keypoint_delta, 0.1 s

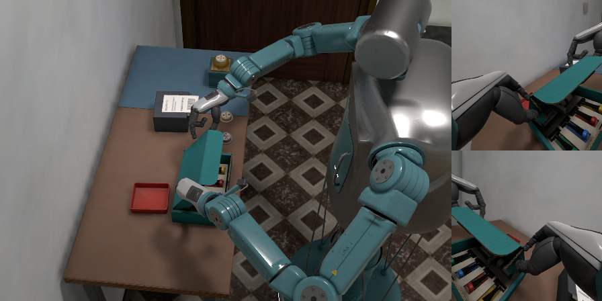R -72 1218 1060, -16 86 -48, -94 -28 -18, 14, tips 15 26 124, 15 68 126, 6 43 74. L -93 1218 855, -6 86 50, 88 28 -38, 15, tips 15 -26 125, 15 -67 126, 6 -44 74. Base. Camera 2213, 0 77 63, 100 0 0

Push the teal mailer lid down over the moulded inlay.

R518510497482500503476490501t503500500i500500500m500500499 L518511498474497504484494500t502500499i500500500m500500500 B500500500
